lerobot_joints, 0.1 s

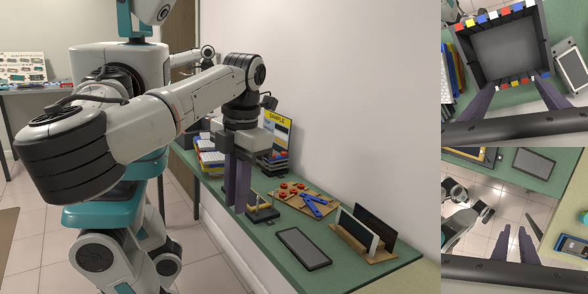R joints 93 85 -79 134 -80 100 20, 299 -336 176, 0 0 -100, 50 -87 0, 20. L joints 122 107 -108 108 86 -105 18, 285 550 147, 0 0 -100, -26 96 0, 90. Torso joints 348. Base. Camera 215 -836 500, 9 92 -37, 100 -9 2
{"right_j1.pos": 93.1, "right_j2.pos": 85.4, "right_j3.pos": -78.7, "right_j4.pos": 134.2, "right_j5.pos": -79.6, "right_j6.pos": 100.0, "right_j7.pos": 19.7, "right_grip.pos": 15, "left_j1.pos": 121.7, "left_j2.pos": 106.5, "left_j3.pos": -107.7, "left_j4.pos": 108.4, "left_j5.pos": 85.8, "left_j6.pos": -104.8, "left_j7.pos": 18.0, "left_grip.pos": 70, "t1.pos": 347.8, "forward.pos": 0.0, "left.pos": 0.0, "turn_left.pos": 0.0}

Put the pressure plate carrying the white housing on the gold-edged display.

{"right_j1.pos": 93.0, "right_j2.pos": 85.4, "right_j3.pos": -78.7, "right_j4.pos": 134.2, "right_j5.pos": -79.6, "right_j6.pos": 100.0, "right_j7.pos": 19.7, "right_grip.pos": 15, "left_j1.pos": 122.2, "left_j2.pos": 107.0, "left_j3.pos": -106.5, "left_j4.pos": 97.0, "left_j5.pos": 82.2, "left_j6.pos": -105.1, "left_j7.pos": 14.1, "left_grip.pos": 70, "t1.pos": 347.9, "forward.pos": 0.0, "left.pos": 0.1, "turn_left.pos": 0.0}
